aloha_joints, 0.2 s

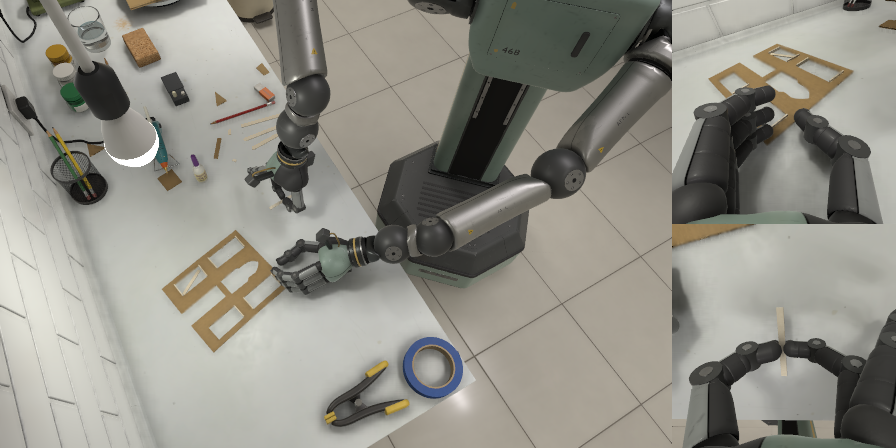R joints -35 132 12 114 -51 6 -94, 488 -446 41, 14 -16 -98, -62 -79 4, 1, tips 0 -12 129, 23 98 133, 0 7 130, -23 95 135. L joints 56 -20 -61 39 -22 -3 114, 639 -393 34, 35 -88 -32, -93 -30 -21, 20, tips 0 20 145, 23 -18 147, 0 -18 147, -23 -18 147. Torso joints 569. Camera 972 -197 962, -44 -12 -89, -28 96 1
[0.974, -0.349, -1.067, 0.687, -0.385, -0.044, 1.983, 0.16, 0.000, 0.020, 0.145, 0.023, -0.018, 0.147, 0.000, -0.018, 0.147, -0.023, -0.018, 0.147, -0.617, 2.297, 0.210, 1.989, -0.884, 0.113, -1.639, 0.01, 0.000, -0.012, 0.129, 0.023, 0.098, 0.133, 0.000, 0.007, 0.130, -0.023, 0.095, 0.135, 0.569]

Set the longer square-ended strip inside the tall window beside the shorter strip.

[0.976, -0.355, -1.067, 0.664, -0.393, -0.036, 1.986, 0.16, 0.000, 0.019, 0.145, 0.023, -0.018, 0.147, 0.000, -0.018, 0.147, -0.023, -0.016, 0.146, -0.668, 2.330, 0.203, 1.840, -0.823, 0.182, -1.850, 0.00, 0.000, -0.011, 0.128, 0.023, 0.099, 0.133, 0.000, 0.006, 0.130, -0.023, 0.095, 0.135, 0.569]
